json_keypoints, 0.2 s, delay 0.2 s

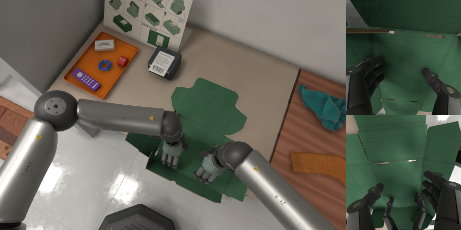R 532 -109 74, -2 16 -99, -100 0 2, 86, tips 0 -54 145, 23 53 147, 0 50 147, -23 51 147. L 537 12 21, -3 -14 -99, 100 1 -3, 84, tips 0 51 144, 23 -52 145, 0 -51 147, -23 -51 146. Base. Camera 346 -40 942, 33 14 -93, 44 -90 2
{"right": {"points": [534.8, -128.3, 192.4, 585.3, -109.0, 72.8, 478.9, -109.3, 75.2], "thumb": [0.0, -53.8, 145.3], "index": [23.0, 52.8, 146.9], "middle": [0.0, 50.4, 146.7], "ring": [-23.0, 50.6, 146.6]}, "left": {"points": [539.9, 29.0, 139.8, 588.7, 12.6, 19.5, 484.3, 11.5, 22.6], "thumb": [0.0, 50.8, 144.2], "index": [23.0, -52.4, 145.3], "middle": [0.0, -51.4, 146.8], "ring": [-23.0, -50.7, 146.1]}, "base": [0.0, 0.0, 0.000]}

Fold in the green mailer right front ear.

{"right": {"points": [484.4, -218.5, 216.2, 541.5, -182.3, 103.8, 435.7, -176.9, 101.7], "thumb": [0.0, -52.8, 145.3], "index": [23.0, 51.5, 146.5], "middle": [0.0, 50.7, 146.7], "ring": [-23.0, 50.2, 146.5]}, "left": {"points": [539.7, 30.0, 124.7, 588.0, 12.6, 3.4, 479.5, 11.8, 9.0], "thumb": [0.0, 53.8, 145.2], "index": [23.0, -49.4, 147.5], "middle": [0.0, -51.5, 146.8], "ring": [-23.0, -51.0, 146.0]}, "base": [0.0, -0.1, 0.000]}
